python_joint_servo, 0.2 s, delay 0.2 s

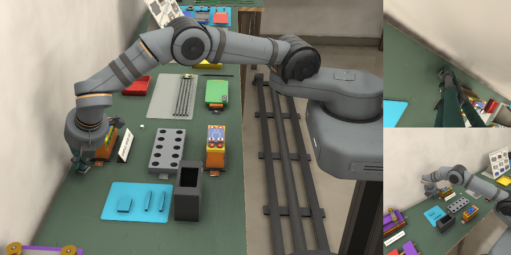R joints 13 -36 66 57 -48 59 -54, 759 62 23, 32 -31 -89, 92 -11 37, 3. Torso joints 721. Base. Camera 388 1011 762, 6 -84 -54, -100 -7 0
arm.servo_j([0.230, -0.631, 1.147, 1.002, -0.843, 1.037, -0.934])
arm.gripper.move(0.003)
torso.move(0.721)
base.move(0.000, 0.000, 0.000)

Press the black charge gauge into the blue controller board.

arm.servo_j([0.287, -0.752, 1.122, 1.069, -0.854, 1.031, -0.850])
arm.gripper.move(0.006)
